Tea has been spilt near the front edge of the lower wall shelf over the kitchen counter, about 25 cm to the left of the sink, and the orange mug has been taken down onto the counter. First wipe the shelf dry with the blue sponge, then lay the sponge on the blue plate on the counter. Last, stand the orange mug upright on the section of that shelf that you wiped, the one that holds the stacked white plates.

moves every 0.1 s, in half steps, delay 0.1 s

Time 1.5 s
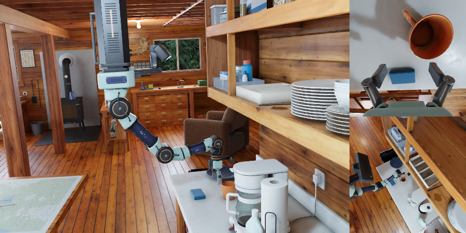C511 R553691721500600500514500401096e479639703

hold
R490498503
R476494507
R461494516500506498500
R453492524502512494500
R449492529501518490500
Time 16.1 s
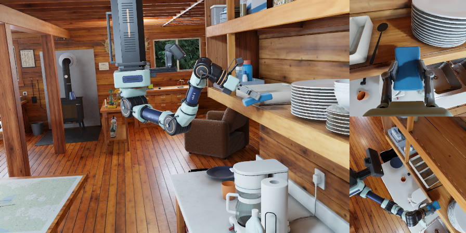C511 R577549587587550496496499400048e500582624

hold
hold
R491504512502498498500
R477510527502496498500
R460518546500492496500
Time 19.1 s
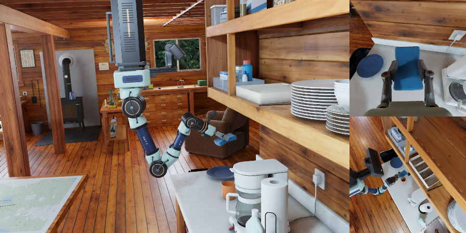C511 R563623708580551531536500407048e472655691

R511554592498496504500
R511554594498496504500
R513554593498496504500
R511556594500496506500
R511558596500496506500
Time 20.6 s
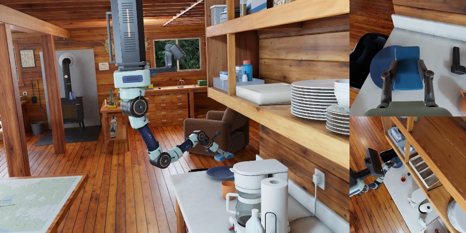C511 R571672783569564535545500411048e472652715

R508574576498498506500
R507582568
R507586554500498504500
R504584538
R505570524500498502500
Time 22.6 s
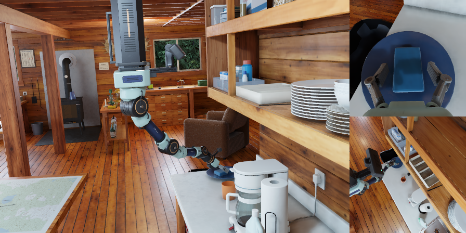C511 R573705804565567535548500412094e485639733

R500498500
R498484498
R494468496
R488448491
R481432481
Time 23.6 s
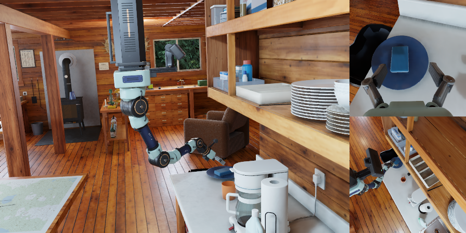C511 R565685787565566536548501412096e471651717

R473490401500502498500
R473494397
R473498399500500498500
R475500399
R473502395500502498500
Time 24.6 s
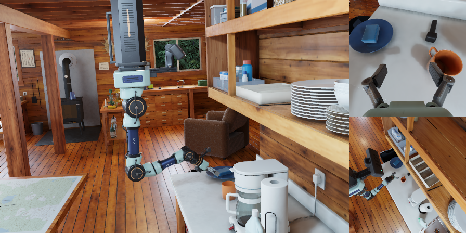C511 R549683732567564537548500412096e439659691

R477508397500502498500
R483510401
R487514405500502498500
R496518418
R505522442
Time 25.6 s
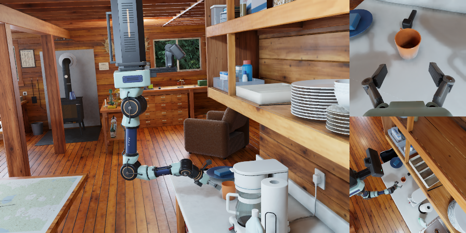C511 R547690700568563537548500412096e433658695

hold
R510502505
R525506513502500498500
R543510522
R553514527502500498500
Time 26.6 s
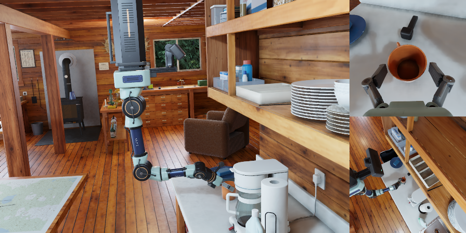C511 R567697710570560538548500412096e449659692

R519516511
R510508505
hold
hold
hold
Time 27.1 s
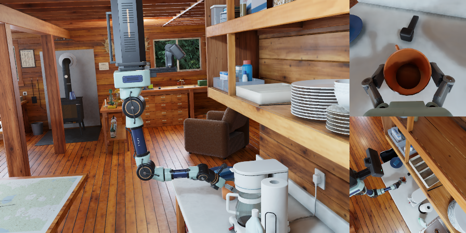C511 R571700712570560538548500412096e454659693

R500500500500500500473
hold
hold
hold
hold
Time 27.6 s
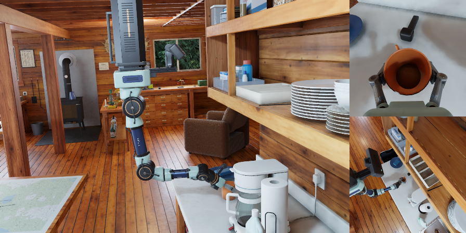C511 R571700712570560538548500412082e454659693

hold
R500494498
R500482498
R500464496
R499448490500502500500
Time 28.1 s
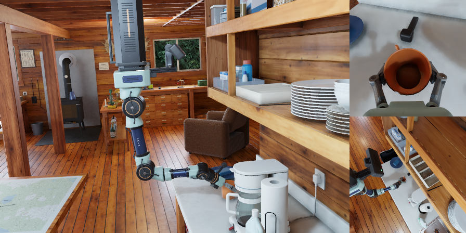C511 R571698712570560538548500412081e454659693

R497432480
R497420472502502500500
R494424468502504498500
R494434466
R495450472500502498500
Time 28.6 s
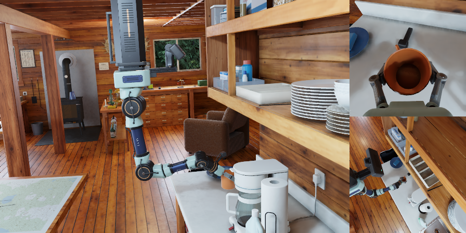C511 R569679706571560536545500411081e453659692

R499462478500502498500
R499476486
hold
hold
R500498500
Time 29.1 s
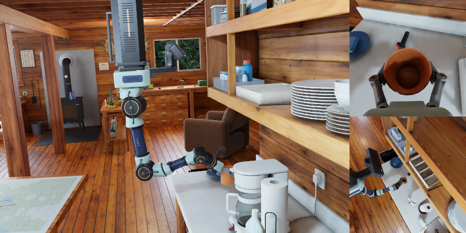C511 R568672701572559536544500410081e454659691

hold
R500492494500502500500
R497478486
R495460472502502500500
R494440456502504498500
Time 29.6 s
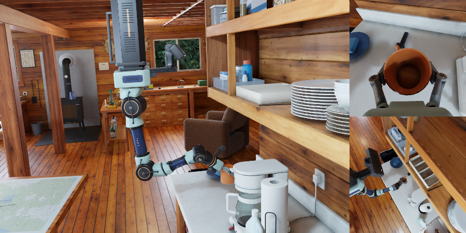C511 R568669699573559535543500410081e454659691

R491426444500506498500
R489418438500506500500
R489416434500506498500
R491418432500506498500
R490418430502508498500
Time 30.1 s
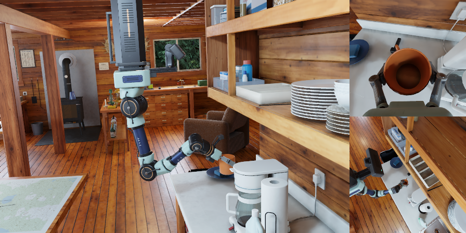C511 R565648683575558531539500408081e460658687

R492418428502508498500
R492418424500508498500
R492422424500506498500
R494424422500506498500
R496424418500508498500
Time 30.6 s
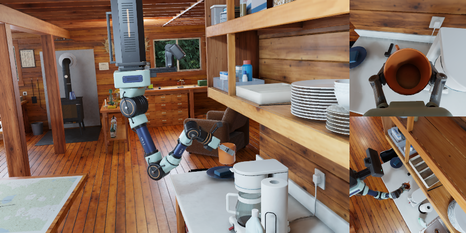C511 R562627663578556527532500405081e473653676

R498428418500508498500
R500428416500508498500
R502428414502508498500
R502430416500508496500
R502432416500508496500
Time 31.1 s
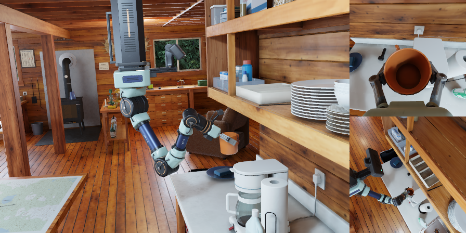C511 R561608641581555522526501403081e484642658

R502432418500508498500
R500428418500508498500
R498426420500510498500
R498426424500510498500
R498420426500508498500
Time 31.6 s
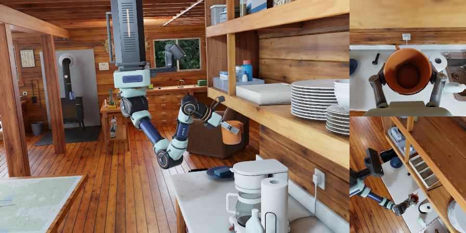C511 R561589618583554516519501402081e489626640

R498418430500508498500
R501416434500510498500
R505412440498510498500
R511406445498510500500
R526406457500510500500
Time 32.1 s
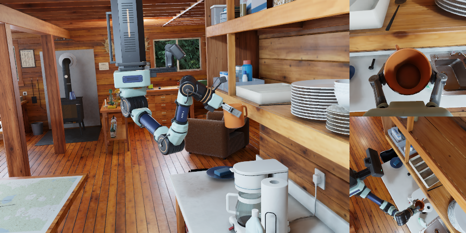C511 R561566600584553510512500401081e491604625

R543408470500512500500
R561414483498514502500
R576426498498512504500
R589442510498512504500
R595456517498512504500
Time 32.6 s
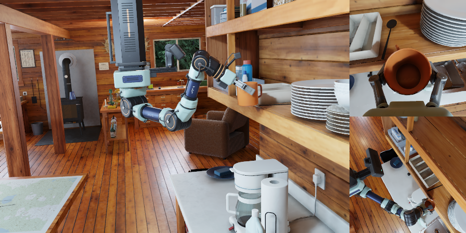C511 R577543594583556502502501400081e500577624

R601470523498512504500
R605484525500512504500
R597506523500512502500
R583530520498510500500
R563548515498506500500
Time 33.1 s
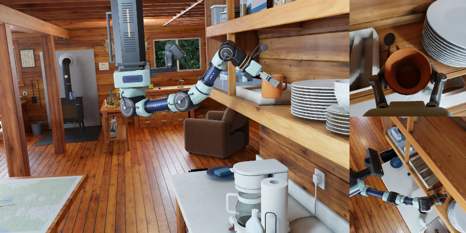C511 R603540599580560494492501400081e512558637

R541552510
R520544507
R510532505500500500500
R504520502
hold
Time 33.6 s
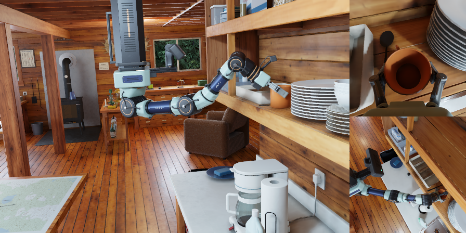C511 R610551601580560492490500400081e516564641

hold
R500504500500500500515
hold
hold
hold
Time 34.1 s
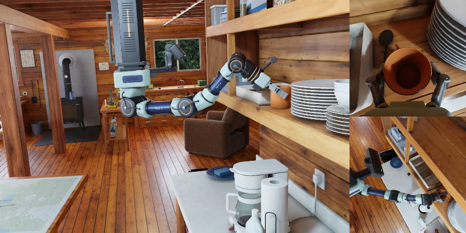C511 R610552601580560492490500400093e516565641

R498498500
R490492501
R478486501
R464478502500500498500
R456476504
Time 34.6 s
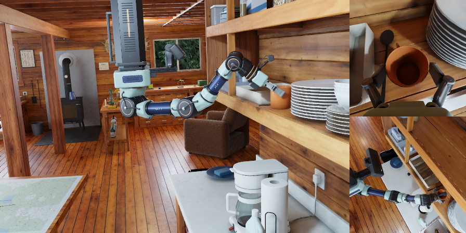C511 R607549602580560492490500400096e516566640

R460478504
R464482504500500498500
R454486500500500496500
R440490497499500490500
R425494490499498480500
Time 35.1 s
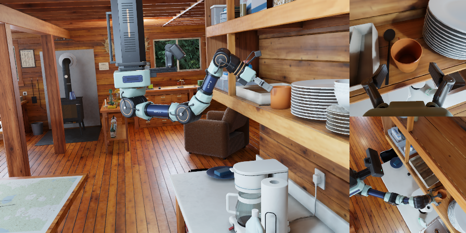C511 R594544602582556491490500401096e513572637

R417504484499498474500
R417508484499498472500
R427506486499498474500
R443504489499498480500
R460502492499498486500
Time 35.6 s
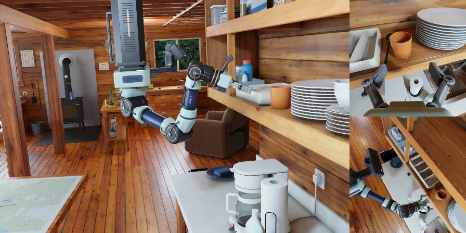C511 R573544599593535490490500401096e501592628

R480502497500498492500
hold
hold
hold
hold
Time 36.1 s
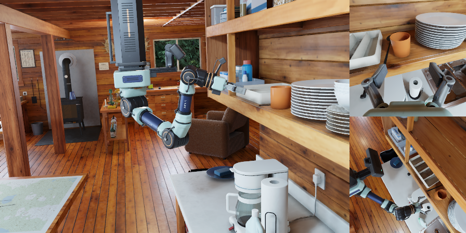C511 R570545598595531491490500400096e496598626

hold
hold
hold
hold
hold
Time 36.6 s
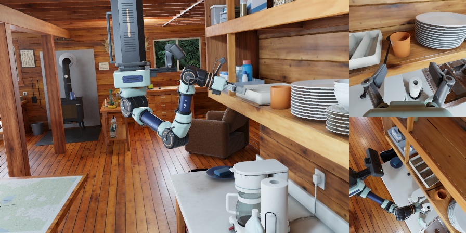C511 R570545598595531491491500400096e496598626

hold
hold
hold
hold
hold
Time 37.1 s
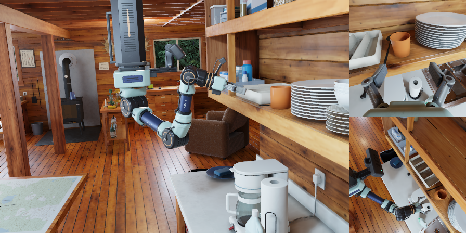C511 R570545598595531491490500400096e496598626

hold
hold
hold
hold
hold
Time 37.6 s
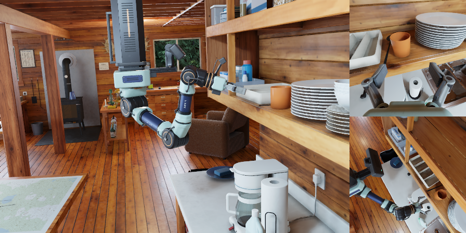C511 R570545598595531491490500400096e496598626

done
